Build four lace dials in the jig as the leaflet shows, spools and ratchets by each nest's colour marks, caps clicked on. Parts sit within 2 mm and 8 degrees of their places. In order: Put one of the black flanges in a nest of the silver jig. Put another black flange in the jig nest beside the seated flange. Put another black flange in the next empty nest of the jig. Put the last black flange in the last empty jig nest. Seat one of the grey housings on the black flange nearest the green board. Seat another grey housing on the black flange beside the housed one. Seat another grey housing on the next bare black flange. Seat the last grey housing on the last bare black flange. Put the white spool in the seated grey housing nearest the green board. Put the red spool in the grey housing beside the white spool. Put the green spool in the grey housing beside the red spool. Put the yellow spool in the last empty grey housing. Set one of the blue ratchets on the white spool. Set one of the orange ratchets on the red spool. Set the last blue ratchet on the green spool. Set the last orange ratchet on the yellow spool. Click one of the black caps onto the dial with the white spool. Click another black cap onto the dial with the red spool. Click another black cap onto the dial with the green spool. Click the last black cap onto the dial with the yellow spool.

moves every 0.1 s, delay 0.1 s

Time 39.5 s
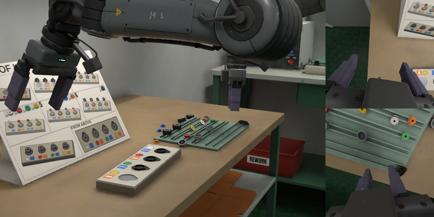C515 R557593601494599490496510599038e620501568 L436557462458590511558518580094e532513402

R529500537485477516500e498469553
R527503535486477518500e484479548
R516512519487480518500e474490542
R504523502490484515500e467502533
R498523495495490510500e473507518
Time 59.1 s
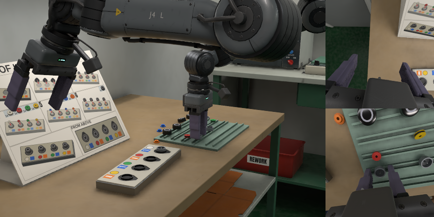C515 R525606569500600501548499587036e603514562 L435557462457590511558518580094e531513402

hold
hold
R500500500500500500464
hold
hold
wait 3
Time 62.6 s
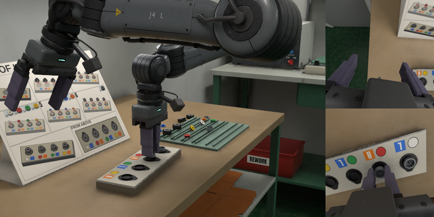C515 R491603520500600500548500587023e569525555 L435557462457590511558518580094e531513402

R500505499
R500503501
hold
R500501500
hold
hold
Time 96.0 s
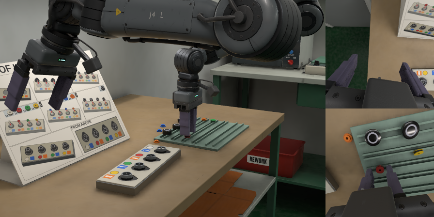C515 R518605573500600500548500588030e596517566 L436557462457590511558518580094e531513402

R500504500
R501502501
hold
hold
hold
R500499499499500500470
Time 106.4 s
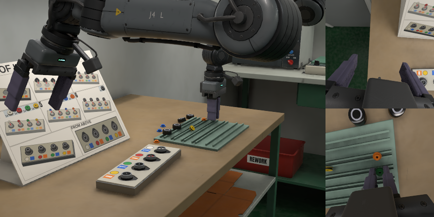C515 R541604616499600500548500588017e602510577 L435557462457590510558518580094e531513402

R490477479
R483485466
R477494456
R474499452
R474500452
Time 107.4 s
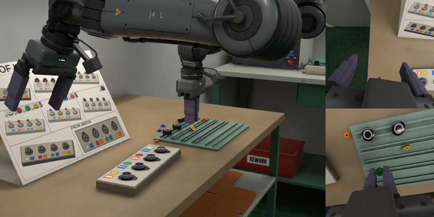C515 R519596572500600500548500588017e597518559 L435557462457590510558518580094e531513402

R475500452
R475500452
R475500452
R475500453
R475500453
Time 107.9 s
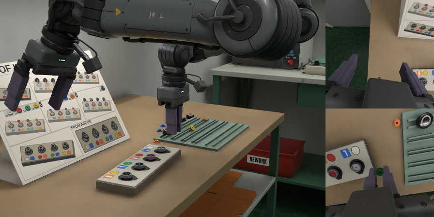C515 R505596545500600501548499588017e589521556 L436557462457590510558518580094e531513402

R475500452
R474500451
R475500452
R476500454
R478501459e465502488
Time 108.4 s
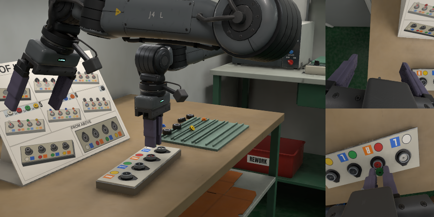C515 R492597518500600501548500588017e572525554 L435557462457590510558518580094e531513402

R482503467e470501490
R489505480e481500494
R496506491e490500498
R499505497
R499502498
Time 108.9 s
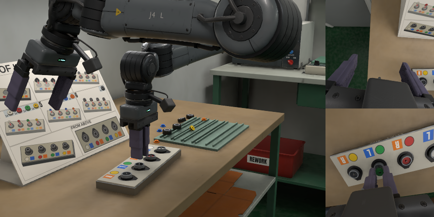C515 R485599505500600500548500588017e559525550 L436557462457590510558518580094e531513402

hold
hold
hold
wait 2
R500505500
R501509500
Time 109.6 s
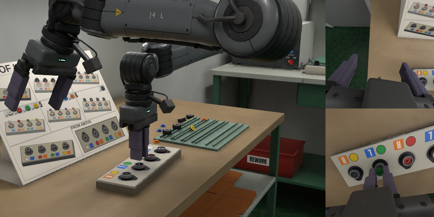C515 R485599505500600500548500588017e558525550 L436557462457590511558518580094e531513402

R500508500
R500505500
R500503500
R500503500
hold
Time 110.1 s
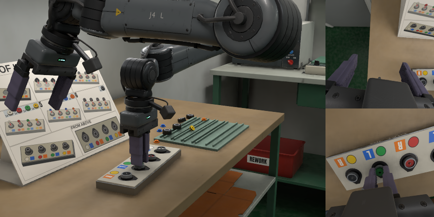C515 R485603505500600500548500588017e557525551 L436557462457590510558518580094e531513402

hold
hold
R500500500500500500513
hold
hold
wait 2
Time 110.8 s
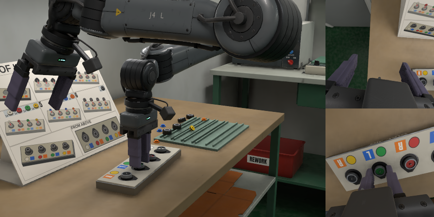C515 R485603505500600500548500588030e557525551 L436557462457590511558518580094e531513402

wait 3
R500493500
R501484501
R505475506
R511472514
R521480527
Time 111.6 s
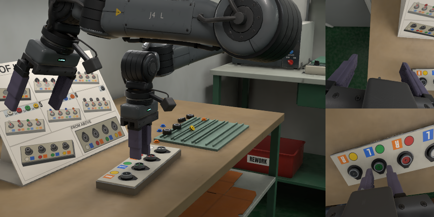C515 R486596506500600500548500588030e561526550 L435557462457590511558518580094e531513402

R529491538500500499500
R533498544
R534500544
R533500543
R533501543
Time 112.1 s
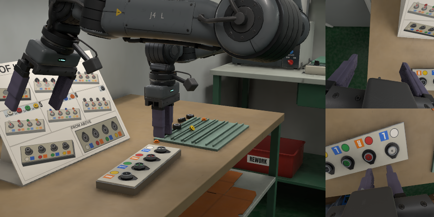C515 R501591526500600500548500588030e583523551 L436557462458590511558518580094e532513402

R533501543e533488501
R533500543e529488498
R533500544e526489493
R532501542501500501500e525488496
R527501537503501504500e535479527
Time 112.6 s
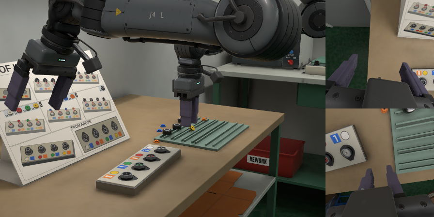C515 R519591551500600500548500588030e601517550 L436557462458590511558518580094e532513402

R522500533506501508500e542465554
R520499533507500511500e541456557
R517500528507500514500e534454551
R514499525509500516500e528458535
R513498526510500516500e523466516
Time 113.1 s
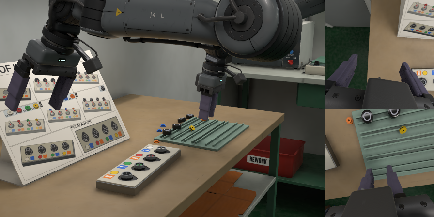C515 R531591569484598509549500587030e621499572 L436557462458590511558518580094e532513402

R509504530511500518500e517478503
R499513538514500523500e508494492
R489519538516500526500e498512483
R480521528515501524500e488526477
R478518516511501517500
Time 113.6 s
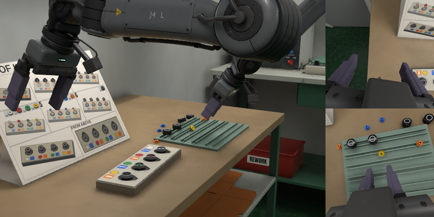C515 R532595588448580529548499588030e627491573 L436557462458590511558518580094e531513402

R484513508506500509500
R492508504
R497504502
hold
hold
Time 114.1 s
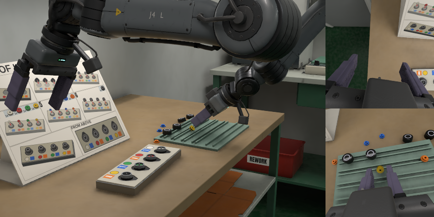C515 R525601593436567537549498587030e621500568 L436557462457590511558518580094e531513402

R500501500
hold
hold
R497504502499500501500
R494509503
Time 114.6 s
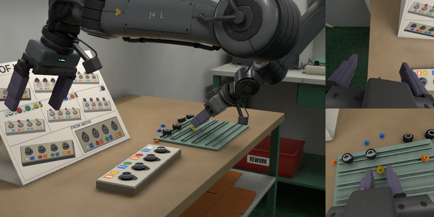C515 R525602593436567537549499587030e621500568 L436557462457590511558518580094e531513402

R493509504499499501500
R494507503
R496504503500500500500
R497503501
hold
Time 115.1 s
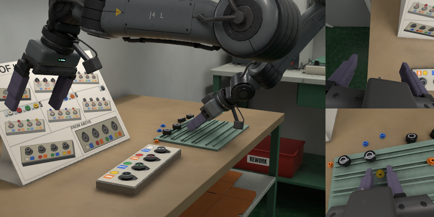C515 R521606595435567536548500588030e618503568 L435557462457590511558518580094e531513402

hold
hold
R500500500500500500470
hold
hold
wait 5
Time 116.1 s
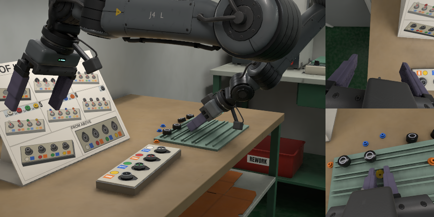C515 R521606595435567536548500588017e617503568 L436557462457590511558518580094e531513402

hold
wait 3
R505495498
R511490494499500499500
R519485490495500491500
R525480486491500483500
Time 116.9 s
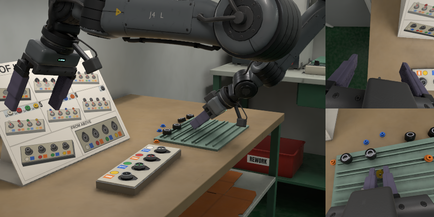C515 R525603593437569535548500588017e620501568 L436557462458590511558518580094e531513402

R530475479487500477500
R530474472485500475500
R516482470487500477500e499486524
R500492470489500481500e486507516
R492496470490500483500
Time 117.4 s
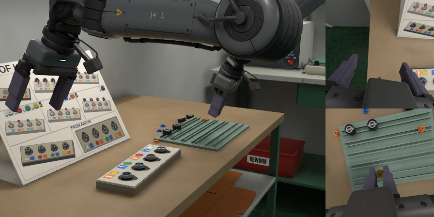C515 R537592580471594516549500587017e627487580 L436557462458590511558518580094e531513402

R491497472491500484500
R488499474492500487500
R485501474493500488500
R483501472494500489500
R476500466
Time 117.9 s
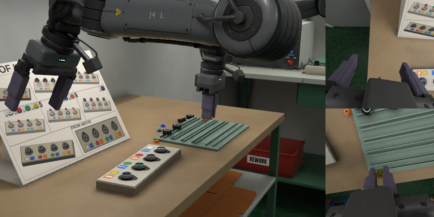C515 R531591565496600502549500587017e615505570 L436557462457590510558518580094e531513402

R470501460499499498500
R468501457e470517485
R468500457e470514491
R468499457e469513494
R469500457e468511494
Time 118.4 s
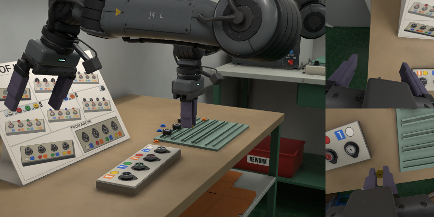C515 R515591542500600500548500588017e597519556 L435557462457590510558518580094e531513402

R468500457e466510494
R468500457e463509493
R468500458e462508491
R469500458e461506489
R469499457e460504488
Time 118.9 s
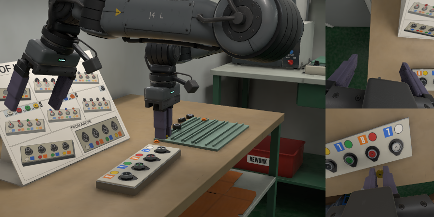C515 R498591518500600500548500588017e577525552 L435557462457590510558518580094e531513402

R469499458e459501487
R469500458
R470502460
R476510468
R484517477
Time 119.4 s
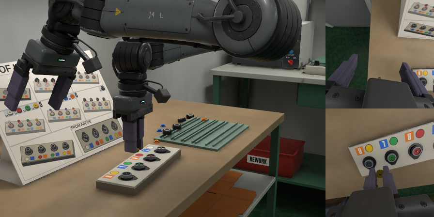C515 R481592495500600501548500588017e554525544 L435557462457590510558518580094e531513402

R492516489
R497511497
R500507500
R500503500
hold
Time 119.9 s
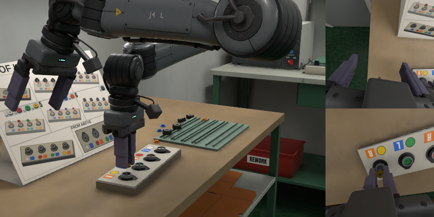C515 R478598490500600500548500588017e545523543 L436557462457590510558518580094e531513402

hold
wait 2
R499501501502500505500
R499503501504500508500
R500507501503500506500
R500509500
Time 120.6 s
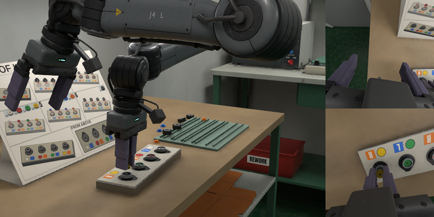C515 R477599490492600504548500588017e544523547 L436557462457590511558518580094e531513402

R500508500
R500504500
R500502500
R500502500
hold
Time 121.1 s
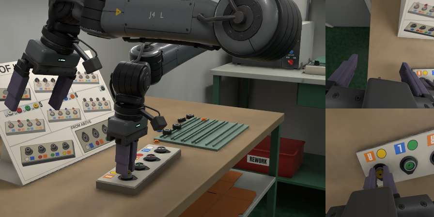C515 R477603490491600504548501588017e542522549 L436557462457590510558518580094e531513402

hold
hold
R500500500500500500513
hold
hold
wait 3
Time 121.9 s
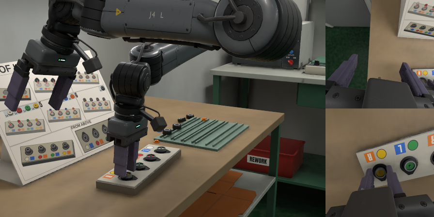C515 R477603490491600504548501588030e542522549 L436557462457590511558518580094e531513402

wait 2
R501493500500500500496
R502486503
R504484516
R507486530500500499500
R509492543e525503517
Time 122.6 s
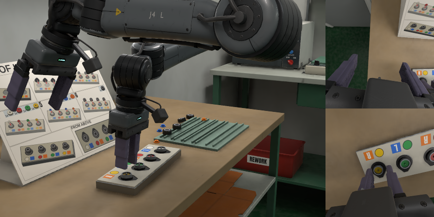C515 R478598493491600504548501588030e546523550 L435557462457590510558518580094e531513402

R510498550500500499500e525502519
R509500554499500498500e526501517
R510500554
R510500553500500499500
R510501553500500499500
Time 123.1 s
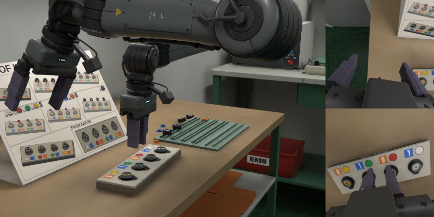C515 R483595521493600502548501588026e561524560 L436557462457590511558518580094e532513402

R509501553500500498500
R509500554
R509500553500501499500e509498508
R510500553e506497510
R509500554500500498500e503497510
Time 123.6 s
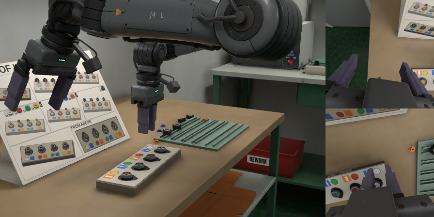C515 R488596550496600502548501588026e570523564 L436557462458590511558518580094e532513402

R510501553e499497512
R509500553499500499500e498496517
R510500553
R509501553500500499500
R508504551500500498500
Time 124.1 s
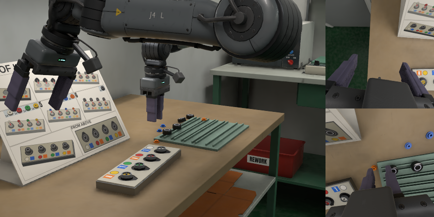C515 R493596581498600501548501588026e571521572 L436557462457590511558518580094e531513402

R506512540
R505520527500500499500
R504519513
R501513504
R499507500
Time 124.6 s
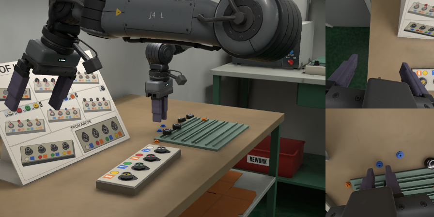C515 R496603600500600500548500588026e569517582 L436557462457590511558518580094e531513402

R500503499
hold
hold
hold
R500505499
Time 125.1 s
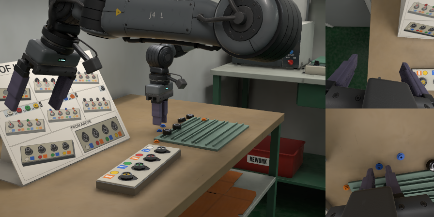C515 R496605600500600500548500588026e570517582 L436557462457590511558518580094e531513402

R500510499
R500511499
R499509499
R500506500
R500504500
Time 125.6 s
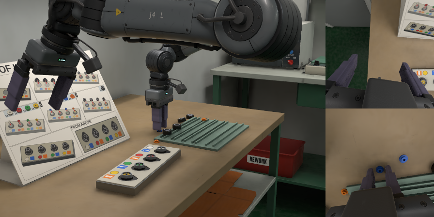C515 R496609599500600500548500588026e569517583 L436557462457590511558518580094e531513402

hold
hold
hold
R500500500500500500474
hold
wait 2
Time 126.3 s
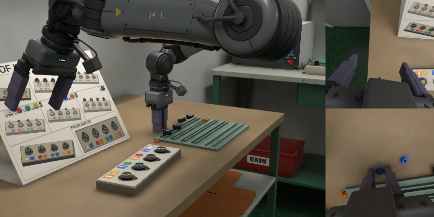C515 R496610599500600500548500588026e569517583 L436557462457590511558518580094e531513402

hold
hold
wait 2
R500494500
R500487499
R500478496
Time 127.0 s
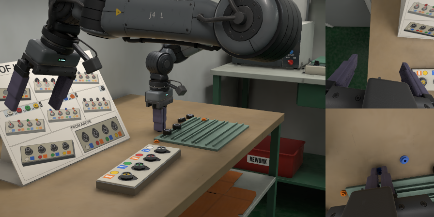C515 R496609599500600500548500588010e569517583 L436557462457590511558518580094e531513402

R500472491
R501476477
R501483462499501500500
R501492452
R501498450
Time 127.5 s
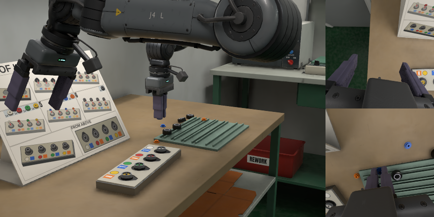C515 R496597589499600500549500587010e572520576 L435557462457590511558518580094e531513402

R501500450
R501500450
R501500450500501500500
R501500451
R501500451
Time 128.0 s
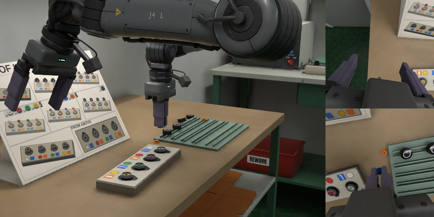C515 R497596561500600500549500587010e576523563 L435557462457590510558518580094e531513402

R501501453
R501502460e498500502
R501503469
R500505481
R500506490
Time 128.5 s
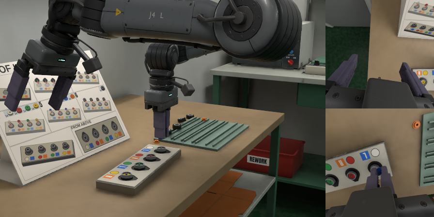C515 R498597538500600501550500587010e576523561 L435557462457590510558518580094e531513402

R500504497
R500502499
hold
R500501500
hold
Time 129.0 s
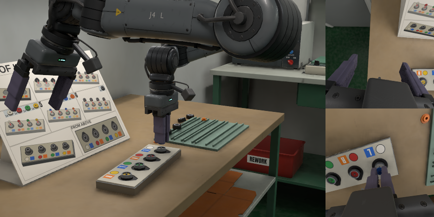C515 R498599535500600500550500587010e575523563 L436557462457590510558518580094e531513402

hold
hold
R500504500501501500500
R499508500
R499508501
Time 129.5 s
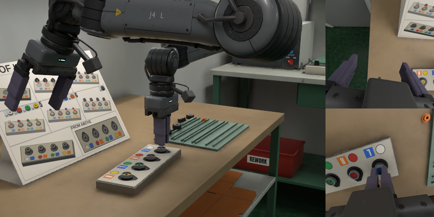C515 R498601535500600501550499586010e575523564 L436557462457590510558518580094e531513402

R499505500
R500504500
R500503501
hold
hold
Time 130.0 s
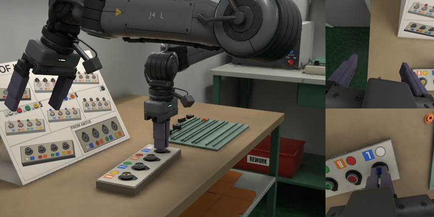C515 R498603535499600501550500586010e573523566 L436557462457590511558518580094e531513402

hold
R500500500500500500516
R500499500
hold
hold
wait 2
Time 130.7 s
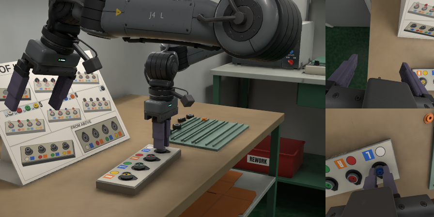C515 R498603535499600501550500586025e574523566 L436557462457590511558518580094e531513402

hold
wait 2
R500493500
R500487502500502500500
R499486510500514500500
R497488520500527500500
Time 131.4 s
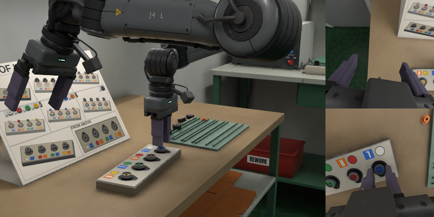C515 R498600536499600501552500586026e575523564 L435557462457590511558518580094e531513402

R497493525500532500500
R497497526500532500500
R497499527500533500500
R497500527500533500500
R497500528500532500500
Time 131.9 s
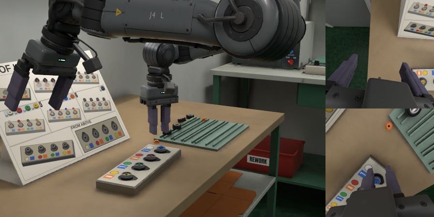C515 R496596549500600500590500543026e580524552 L436557462457590511558518580094e531513402

R496500527501532500500
R496502526501533500500e496500498
R496505526500533501500e495500500
R497511523500532501500
R498516517500530500500
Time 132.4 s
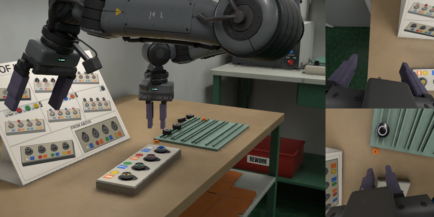C515 R494598564500600500598500480026e579524548 L435557462457590511558518580094e531513402

R499516509501519500500
R500512503501507500500
R500507501
hold
R500501499
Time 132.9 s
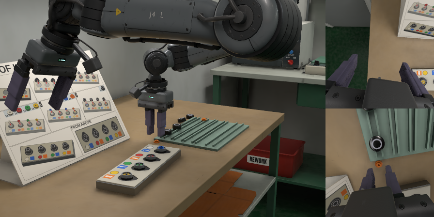C515 R493605569500600500587500452026e577524550 L436557462457590511558518580094e531513402

hold
hold
hold
R500505501
R500510502
